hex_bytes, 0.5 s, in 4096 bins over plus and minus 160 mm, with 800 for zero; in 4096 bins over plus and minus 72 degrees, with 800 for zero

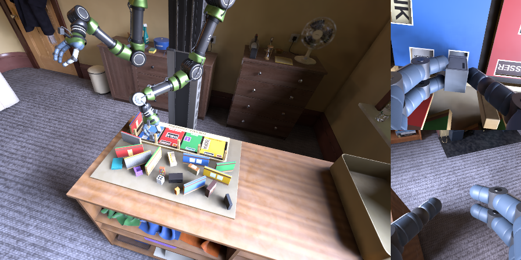R -604 393 853, -51 64 -57, -83 -20 52, 30, tips 0 -24 146, 12 23 147, -12 23 147. L -194 756 765, -5 100 1, 97 5 -25, 17, tips 0 18 145, 12 -16 146, -12 -16 146. Base. Camera 825, 6 68 73, 100 -8 0

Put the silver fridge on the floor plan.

800800800800800800C2B8008008008008008008008008007FF7FE8977EB8067F2FA8800800800800800800800800800800800800
